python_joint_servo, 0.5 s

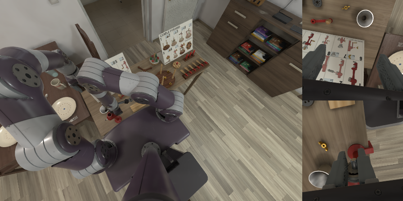R joints -46 46 18 109 0 7 -44, 295 57 148, 0 0 -100, -100 0 0, 21. L joints -10 21 19 91 0 49 10, 467 120 359, 0 0 -100, 0 100 0, 94. Torso joints 844. Base. Camera -12 -31 913, 30 -20 -93, -56 -83 0
right.servo_j([-0.809, 0.801, 0.314, 1.906, 0.008, 0.115, -0.768])
right.gripper.move(0.021)
left.servo_j([-0.171, 0.370, 0.323, 1.595, -0.001, 0.855, 0.171])
left.gripper.move(0.094)
torso.move(0.844)
base.move(0.000, 0.000, 0.000)

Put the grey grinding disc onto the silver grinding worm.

right.servo_j([-0.793, 0.794, 0.323, 1.923, -0.027, 0.098, -0.743])
right.gripper.move(0.030)
